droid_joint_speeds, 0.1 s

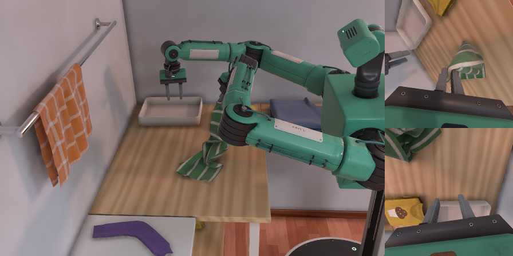R joints 99 40 -86 64 92 -101 -75, 729 -365 1003, 0 0 -100, 99 16 0, 43. L joints 107 -1 -85 94 79 -78 -41, 520 -214 1052, 42 -31 -86, -53 69 -50, 10. Torso joints 532. Base. Camera 458 1233 1807, 11 -85 -51, -99 -9 -6

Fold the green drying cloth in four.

[0.00, 0.00, 0.00, 0.00, 0.00, 0.00, 0.00, 0.61, -0.09, -0.14, -0.07, 0.04, 0.02, 0.05, 0.17, 0.95, -0.002, 0.000, 0.000, 0.00]
